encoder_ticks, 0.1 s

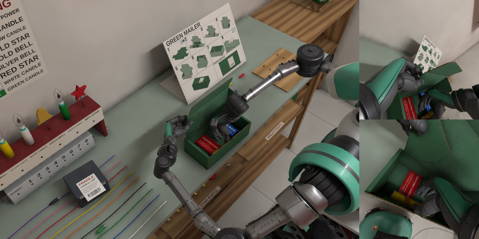R joints 94 6 -96 87 69 -83 90, 454 108 53, -34 4 -94, 93 -10 -35, 29, tips 15 25 125, 21 69 126, 4 69 126, -13 70 122, -28 72 109. L joints 31 54 -22 88 137 -51 1, 543 202 167, -16 -97 -16, -99 17 -3, 0, tips 16 -42 124, 23 -57 124, 5 -57 122, -11 -55 119, -27 -58 109. Torso joints 221. Base. Camera 9 809 1142, 45 -46 -76, -72 -69 0
3123,2117,956,3042,2835,1104,3071,29,15,25,125,21,69,126,4,69,126,-13,70,122,-28,72,109,2396,2666,1796,3053,3610,1462,2061,0,16,-42,124,23,-57,124,5,-57,122,-11,-55,119,-27,-58,109,221,0,0,2048

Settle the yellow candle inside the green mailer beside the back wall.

3120,2106,958,3027,2840,1106,3062,29,16,24,125,21,69,126,4,69,126,-13,70,122,-28,72,109,2397,2664,1796,3051,3611,1461,2060,0,15,-69,110,20,-41,117,5,-53,121,-11,-51,118,-28,-58,109,221,0,0,2048
